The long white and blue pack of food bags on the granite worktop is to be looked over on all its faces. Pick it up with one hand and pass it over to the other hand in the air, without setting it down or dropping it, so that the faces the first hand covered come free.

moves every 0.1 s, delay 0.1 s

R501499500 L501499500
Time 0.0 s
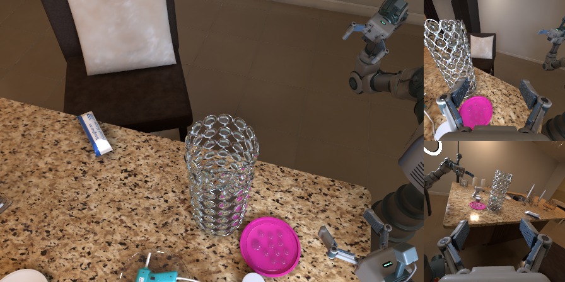C555 R606652440435507425427470561096e651727485 L566655312465516592594505535096e632701227

B500499501
B499495505
B499490510
B499484515
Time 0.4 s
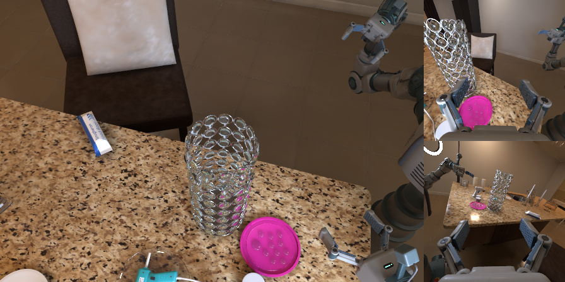C555 R605652440436507424426470560096e650727486 L568656311463516592593504536096e635701229

L502497505 B498479520
B497475526
B497471530
B498466534
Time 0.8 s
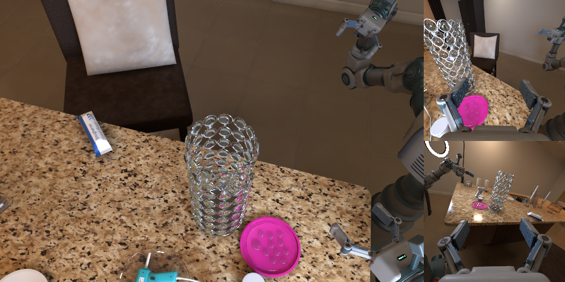C555 R603652446441507420422470555096e645728492 L573655315458516589591505542096e643700234

B497462539
B497458544
B497454547
B497450551
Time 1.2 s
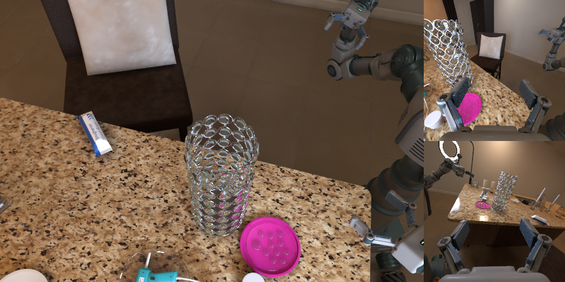C555 R595652456453507412415470543096e628728509 L585655321445516582583505555096e667700254

B496446555
B496442558
B496440561
B497437563
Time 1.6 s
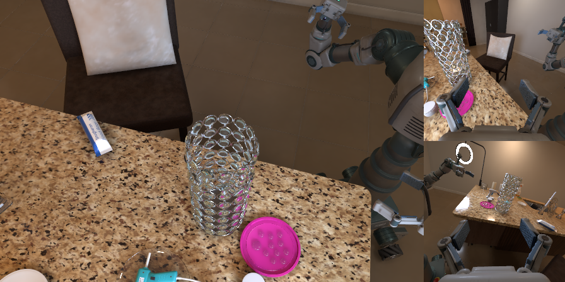C555 R583652467469507405409470527096e607728525 L597655333431516571572505569096e691700281

B497435566
B496433568
B496431570
B497429572
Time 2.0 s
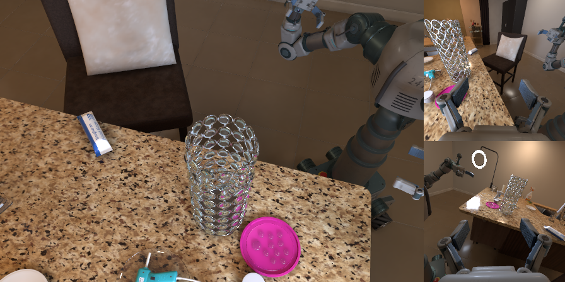C555 R568652477490507401405470507096e578727539 L609655349418516555556505583096e711701318

R500499502 B497428573
B497428574
B497427574
B496427574
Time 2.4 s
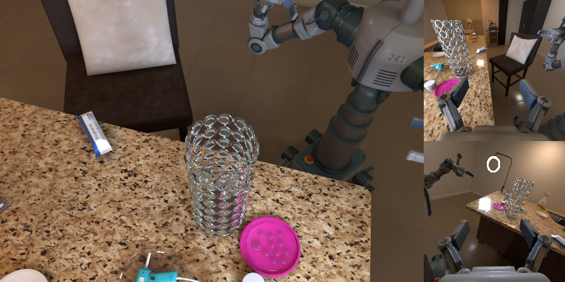C555 R548652483513507401406470486096e545727546 L618655368408516535536505593096e724701361

B496427574
B497428573
B497428572
B497430571
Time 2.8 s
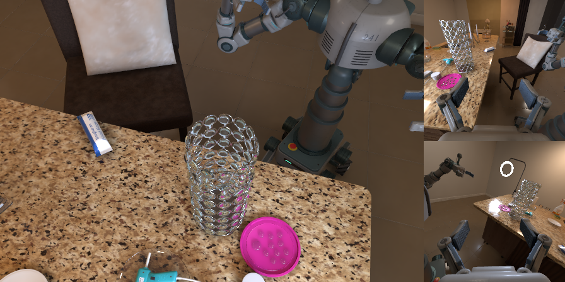C555 R528652486535507407411470465096e510727546 L622655389402516513514505599096e727701406

B497432570
B497434568
B496435565
B496438563
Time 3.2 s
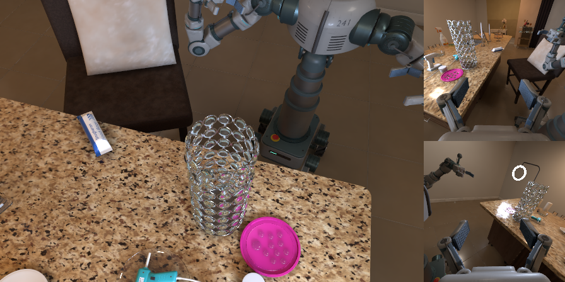C555 R509652483554507416421470447096e479727539 L622655409402516492493505600096e721701448

B497441560
B497444557
B496448553
B497451550
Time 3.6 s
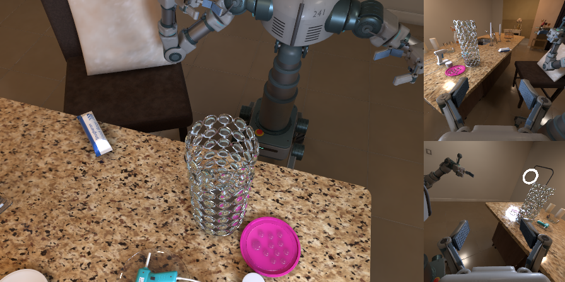C555 R494653479568507427431470434096e455727528 L617655425405516475475505597096e709701481

B497455546
B497459542
B497464537
B497468533
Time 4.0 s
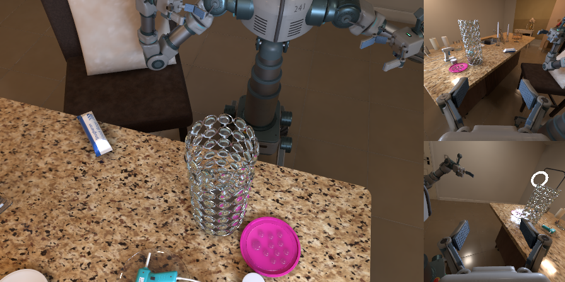C555 R483653473577507436441470425096e438727517 L613655437409517463463505593096e696701504

B497472528
B498477523
B499482518
B499487514
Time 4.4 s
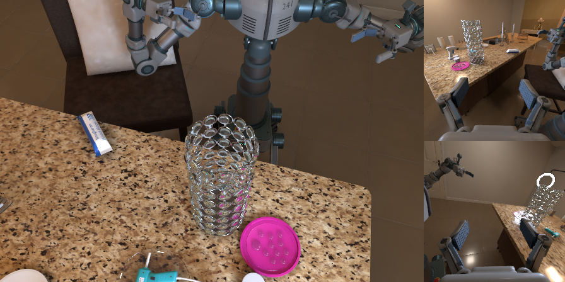C555 R478653470581507442446470421096e431727511 L610655442412517456456505590096e689701515

B499491509
hold
hold
hold
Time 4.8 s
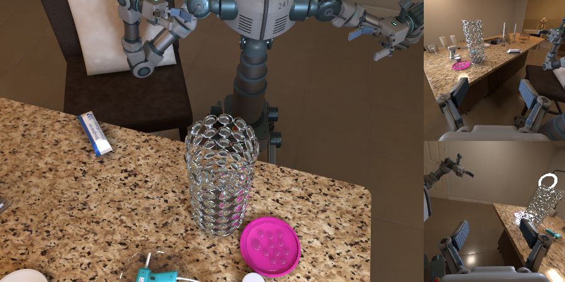C555 R476653469582507444448470420096e428727508 L609655444413517454455505589096e686701519

hold
hold
hold
hold
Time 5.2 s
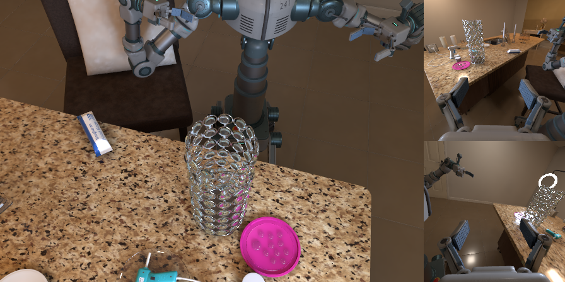C555 R477652469582507444448470420096e428727508 L610655444412516455455505589096e686701519

hold
hold
R490501497502501500500
R478504493504503501500
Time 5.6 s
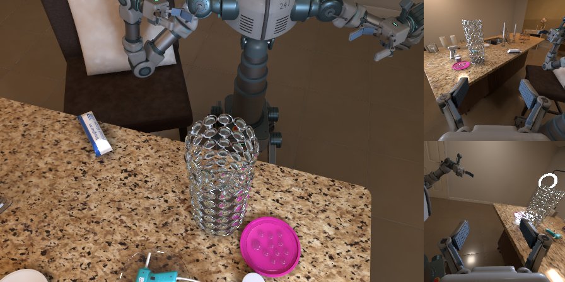C555 R475653468582508443447471420096e428727509 L610655444412516455455505589096e686701519

R467506489505505502500
R460507486506506502500
R456509484508507502500
R454510482508507503500
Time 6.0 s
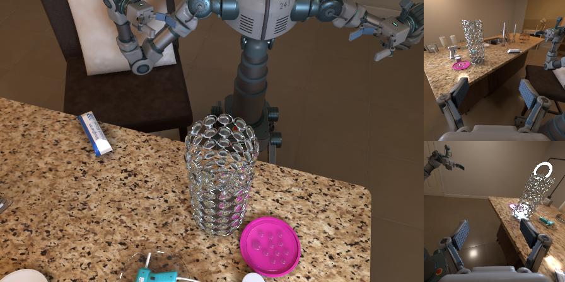C555 R461656463578514439443476422096e426726511 L609655444412516455455505589096e686701519

R453511482508508503500
R453512482509508503500
R454513482509508503500
R454513482508508503500e485483518
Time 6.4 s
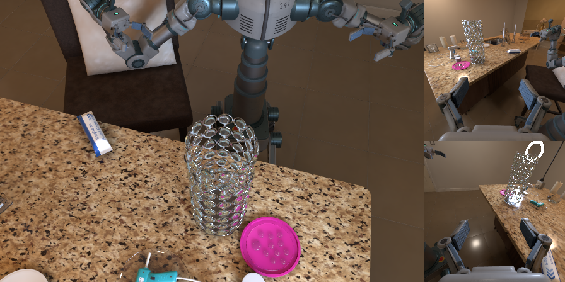C555 R438663454570527433435485426096e421720516 L609655444412516455455505589096e686701519

R455514481508508503500e485481519
R455515481508508503500
R455516481508508503500
R456517481508508503500
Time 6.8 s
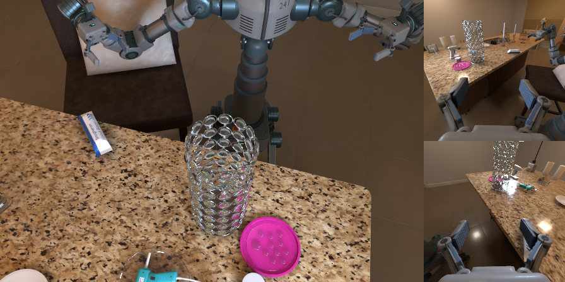C555 R420669446562536431429490431096e416714521 L609655444412516455455505589096e686701519

R458519480509508503500
R459522480509508503500
R462525480508508503500
R466528479508508503500
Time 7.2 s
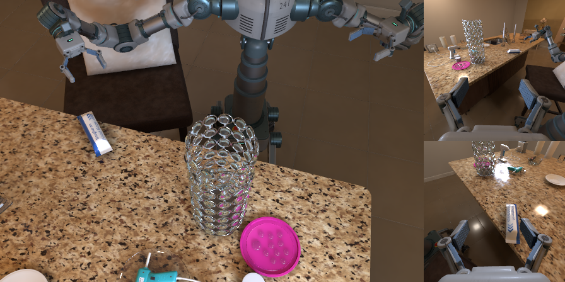C555 R400681436553549430421497438096e411705521 L609655444412516455455505589096e686701519

R474530481507508503500
R483529485506507503500
R492523489505505503500
R498516493503504502500
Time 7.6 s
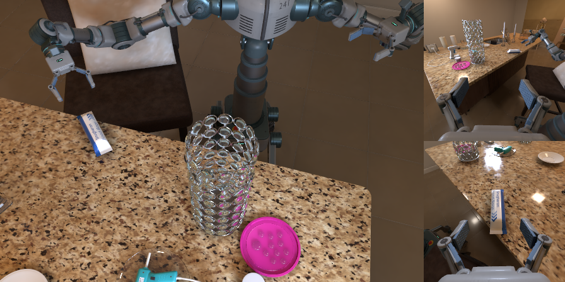C555 R392694429545557432416500445096e410702521 L609655444412516455455505589096e686701519

R501508497
hold
hold
hold
hold
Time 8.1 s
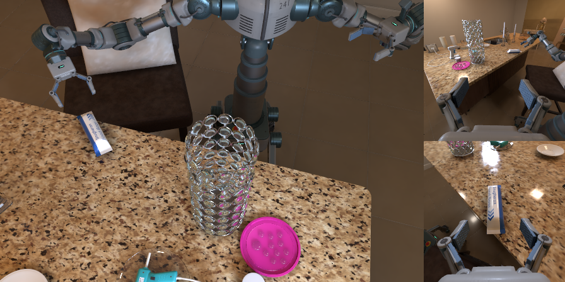C555 R391696428543558431415500447096e410703521 L609655444412516455455505589096e686701519

R502497502
R502496502
hold
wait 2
R505506495
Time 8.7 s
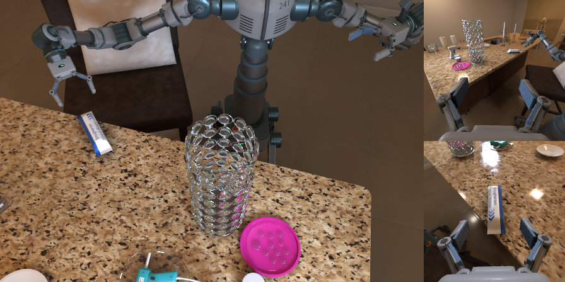C555 R392696429543558431415500447096e410703521 L609655444412516455455505589096e686701519

R509515487
R513523480
R515526477500499501490
R514524479
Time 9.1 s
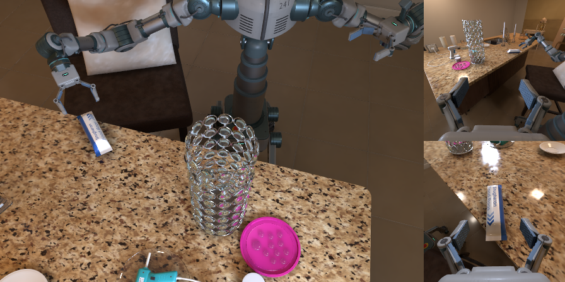C555 R396704422543559432416500447096e412707518 L609655444412516455455505589096e686701519

R512521483500500500481
R509515488
R506509493
R504503497
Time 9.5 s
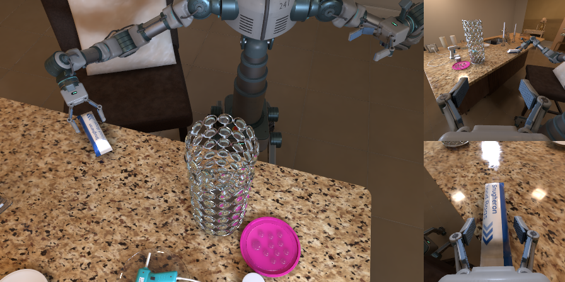C555 R400713415544559432416500446076e413709516 L609655444412516455455505589096e686701519

hold
hold
R501498501500500500465
hold
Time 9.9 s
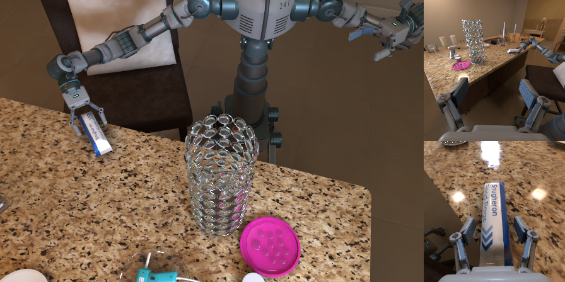C555 R401714414543559432416500446076e414709516 L609655444412516455455505589096e686701519

hold
hold
hold
hold
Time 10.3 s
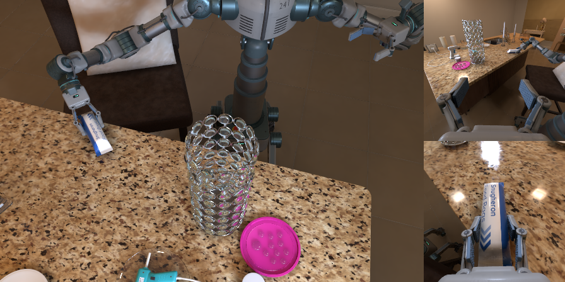C555 R401714414543559432416500446049e414709516 L609655444412516455455505589096e686701519

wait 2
R502491502e500500497 L499499499503499501500
R505482502 L498499495507498502500
R514473501 L497499492510496503500
R524469502 L496499491512495504500
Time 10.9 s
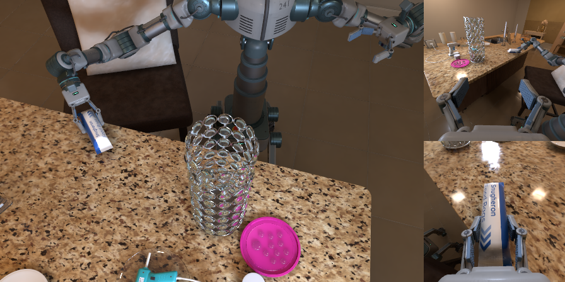C555 R402710414543559432416500446049e414709515 L608655442413518454453497588096e687698519

R535469503 L494500491514495504500
R543471503500499499500 L494500490514495504500
R548475502502499497500e500499495 L495500489514494504500
R550478502503499495500 L495500489515494505500
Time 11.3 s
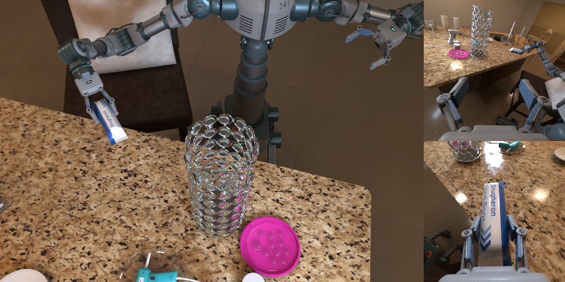C555 R421696414544560433416502446049e412706515 L605656436416524451446473580096e690684518

R551481502503498495500 L494500489515494505500
R552482503504498495500 L494500489515494504500
R552484503504499494500 L494500489514495504500
R552485503504498494500e501495486 L493500490514495504500
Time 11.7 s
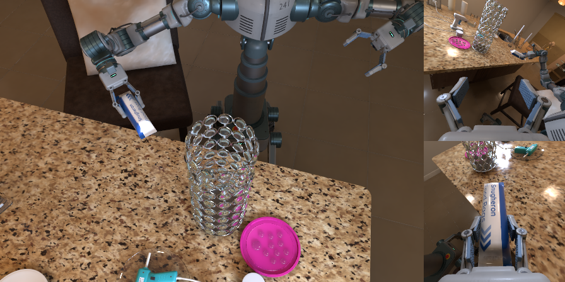C555 R443689414549561438417511446049e411703512 L601656431418530451442452566096e691669517

R552486503504498494500e503496481 L493500490515494504500
R552487502504498494500e504496478 L493500490515494505500
R553488502504498494500e507498474 L493501490514495505500
R553488502504499494500e510500471 L493501490514495504500
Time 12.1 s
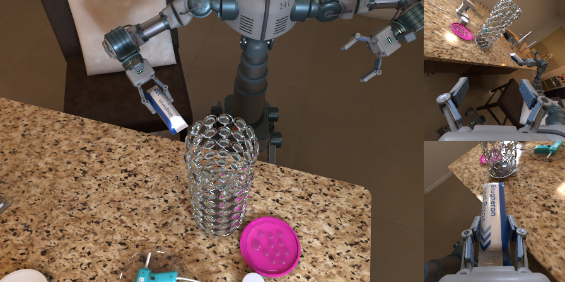C555 R467685414555561443420522445049e413701503 L598657425420536452441435548096e689653514

R552489502504499494500e513502468 L492500490514494504500
R552489503504498494500e517504465 L492500491515494504500
R553489502504498494500 L492501491515495505500
R553490502504499494500 L492501491514495505500
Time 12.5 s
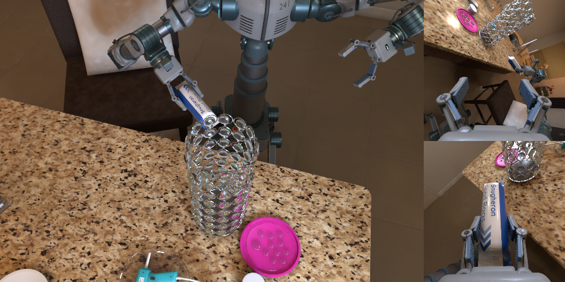C555 R487681415560560448422531445049e418702492 L595658421422542454442424528096e686643511

R553491502505498494500 L492502491514495504500
R553490502504498494500 L491501491514494504500
R553490502504499495500 L490502492515494504500
R553491503504499495500 L491502492515495504500
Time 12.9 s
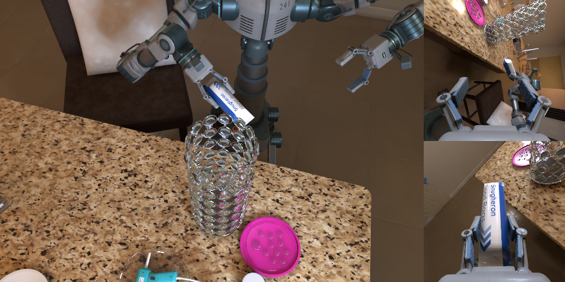C555 R510678415566559453426541447049e428702476 L591660416423547457446416505096e681633505

R553492502504498494500 L491502493514495505500
R553492502504498494500 L490503493514494505500
R552492502504499494500 L489504493515494504500
R551492502503499495500e541501476 L489504494514495504500
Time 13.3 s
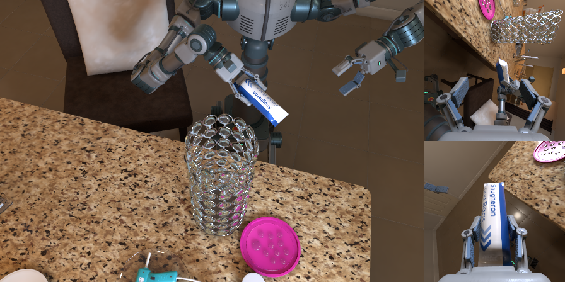C555 R537676415572557460431551449049e447701459 L586662412423552463453415478096e674625498

R547493502503499496500 L490503496513496504500
R541494502502499497500 L491503498511496503500
R530495502501499497500 L493502499508497502500
R520495501 L494501500506498502500
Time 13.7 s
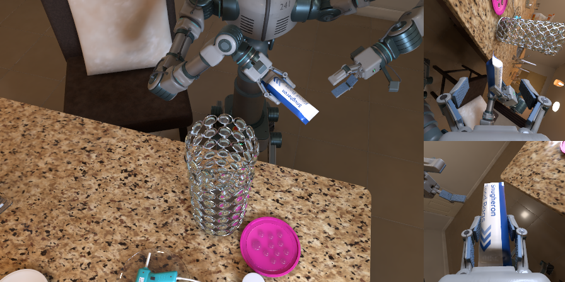C555 R555674416575555463434556450049e461701452 L583664409423554467459418460096e670622493

R510496501500500499500
hold
L499498501
hold
hold
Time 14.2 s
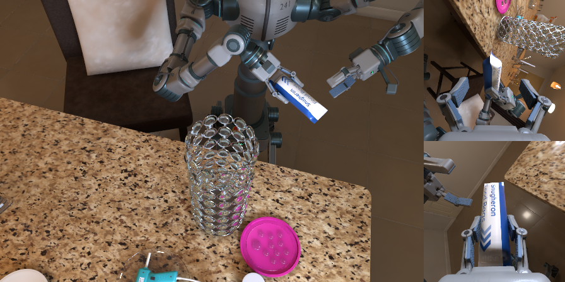C555 R557674415575555463434557451049e464700451 L582665409422554468460418458096e669622492

hold
R498498501 L499498502
R497499501 L498497503
hold
R498498502
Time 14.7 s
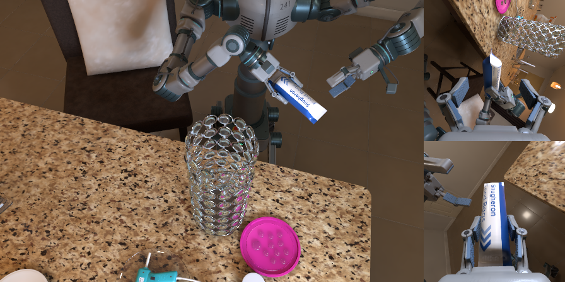C555 R557674415575555463434557451049e463700451 L582664409422554468460418458096e669622493

hold
hold
L492504500
L484511497500499500500
L476517494
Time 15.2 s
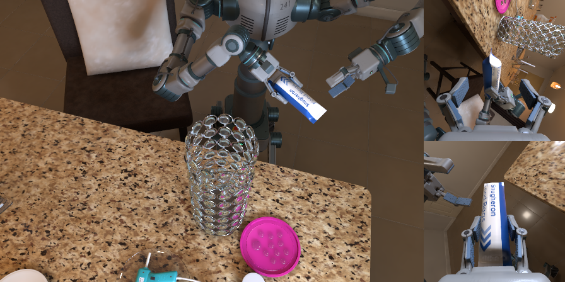C555 R557674416575555463434557451049e463700451 L580666409422554468460418458096e667621490

L472519492500499501492
L473517493
L477513495500500500482
L483509497
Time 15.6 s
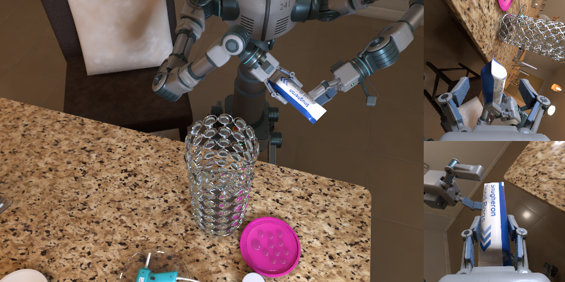C555 R557674415575555463434557451049e463700451 L569674405422554467461418457085e661621480

L489505498
L494501500
L498499501
hold
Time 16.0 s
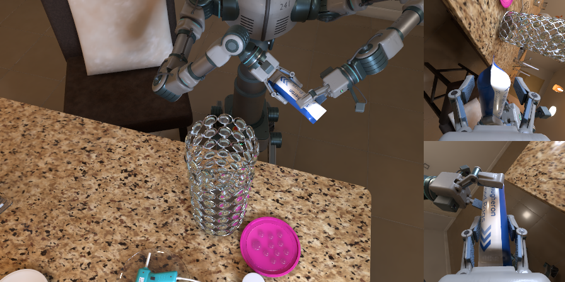C555 R557674415575555463434557451049e463700451 L565677404422554467461418457078e659622478

L500498501500500500464
hold
hold
hold
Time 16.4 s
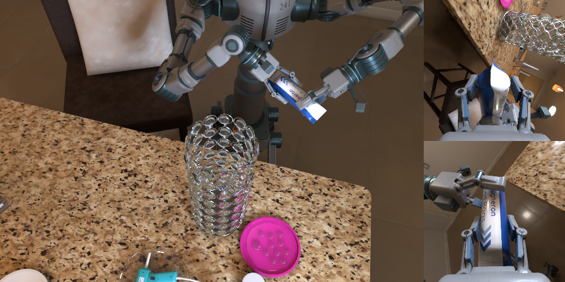C555 R557674415575555463434557451049e463700451 L565677404422554468461418457052e659622478

L498498502
hold
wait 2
R500499501500500499518
hold
